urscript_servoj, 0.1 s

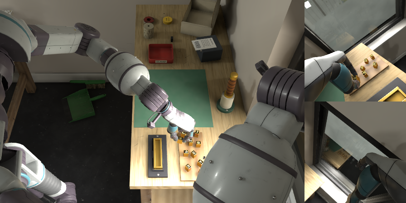R joints 97 48 -60 94 -114 92 -141, 757 -277 590, 0 0 -100, 100 0 0, 119, tips 21 -14 152, 30 130 154, 6 130 155. L joints 47 42 -63 115 26 -69 50, 594 77 91, 0 -1 -100, -96 28 0, 4, tips 21 -40 153, 25 -74 155, 9 -55 80. Torso joints 567. Base. Camera 344 -610 1244, 12 61 -78, 98 -18 1
servoj([1.6928, 0.8426, -1.0536, 1.6332, -1.9839, 1.5974, -2.4695]) # right
rq_move(0) # right
set_thumb([0.021, -0.014, 0.152]) # right
set_index([0.030, 0.130, 0.154]) # right
set_middle([0.006, 0.130, 0.155]) # right
servoj([0.8125, 0.7345, -1.0971, 2.0025, 0.4590, -1.2084, 0.8741]) # left
rq_move(246) # left
set_thumb([0.021, -0.040, 0.153]) # left
set_index([0.025, -0.074, 0.155]) # left
set_middle([0.009, -0.055, 0.080]) # left
set_torso([0.567])
set_base([0.000, 0.000, 0.0000])

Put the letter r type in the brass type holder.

servoj([1.6911, 0.8428, -1.0544, 1.6332, -1.9842, 1.5967, -2.4695]) # right
servoj([0.7697, 0.7332, -1.1043, 2.1053, 0.3613, -1.3213, 1.0105]) # left
rq_move(255) # left
set_thumb([0.024, -0.062, 0.145]) # left
set_index([0.028, -0.052, 0.146]) # left
set_middle([0.009, -0.055, 0.079]) # left
